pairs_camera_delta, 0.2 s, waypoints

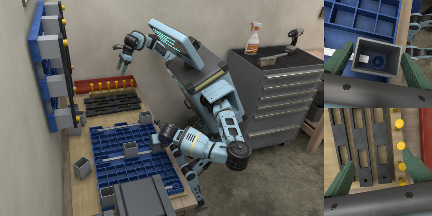R -273 -247 1679, -39 84 37, -41 -52 75, 80. L -19 179 1334, -23 32 92, 95 -14 29, 80. Base. Camera 974, 5 -83 -56

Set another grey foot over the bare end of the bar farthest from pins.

R: position x=+0 y=+0 z=+0 | L: position x=-1 y=-24 z=-17 rotation rx=+0.0 ry=-0.2 rz=-0.1 | base forward=+0 left=+0 turn_left=+0.0
